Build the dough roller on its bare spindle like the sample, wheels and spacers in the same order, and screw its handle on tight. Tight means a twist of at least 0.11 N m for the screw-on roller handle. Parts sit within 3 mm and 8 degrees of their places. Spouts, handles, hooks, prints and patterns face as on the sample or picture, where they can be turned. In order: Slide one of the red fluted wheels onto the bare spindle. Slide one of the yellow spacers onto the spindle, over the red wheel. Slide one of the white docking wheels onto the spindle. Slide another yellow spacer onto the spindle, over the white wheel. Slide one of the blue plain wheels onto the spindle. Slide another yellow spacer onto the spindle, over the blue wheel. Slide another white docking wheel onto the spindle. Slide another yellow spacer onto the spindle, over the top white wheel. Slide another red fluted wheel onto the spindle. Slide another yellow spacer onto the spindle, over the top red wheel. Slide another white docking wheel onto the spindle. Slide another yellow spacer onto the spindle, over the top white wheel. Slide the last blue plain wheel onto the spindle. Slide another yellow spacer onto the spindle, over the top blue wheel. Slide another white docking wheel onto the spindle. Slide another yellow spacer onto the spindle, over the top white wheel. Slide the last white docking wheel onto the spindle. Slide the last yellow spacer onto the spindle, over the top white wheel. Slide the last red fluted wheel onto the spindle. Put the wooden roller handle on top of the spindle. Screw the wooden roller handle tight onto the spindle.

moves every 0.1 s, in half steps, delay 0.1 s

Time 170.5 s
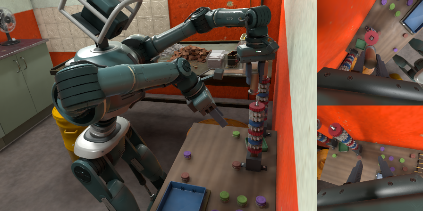C527 R539609430558581502505500400043e457548375 L574600466499600500400499495027e539554532

hold
L501500502
hold
hold
L499502481
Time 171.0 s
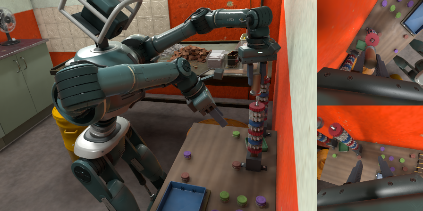C527 R539609430558581502505500400043e457548375 L574600466500600500400500494027e539554532

L499506464
L499512468
L500512483
L502508495
hold
